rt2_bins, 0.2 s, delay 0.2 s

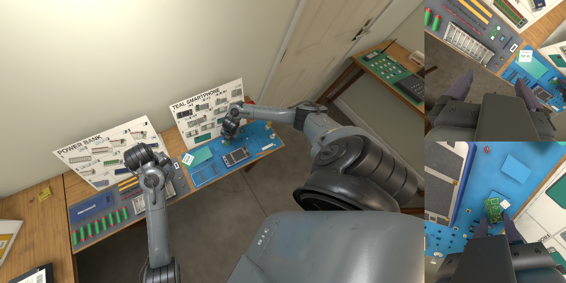R 369 -433 32, 2 -12 -99, 97 23 0, 36. L 462 -30 241, 0 0 -100, 0 -100 0, 94. Base. Head -52 66. Camera 197 -47 902, 25 -32 -91, -79 -62 0

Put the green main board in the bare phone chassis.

0 128 128 126 128 126 128 157 128 128 128 128 128 128 0 128 128 128 128 128
